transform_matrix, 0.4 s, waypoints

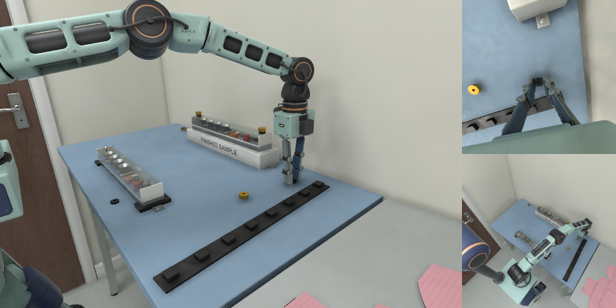R 697 -182 24, 0 0 -100, 100 -2 0, 20. Base. Camera 135 -650 355, 56 75 -34, 79 -61 -4
matrix: 0.017 1.000 0.000 0.697 1.000 -0.017 0.000 -0.182 0.000 0.000 -1.000 0.024; gripper: 0.020
base: 0.000 0.000 0.000

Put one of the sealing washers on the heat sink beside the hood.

matrix: 0.017 1.000 0.001 0.675 1.000 -0.017 0.000 -0.147 0.000 0.001 -1.000 0.061; gripper: 0.010
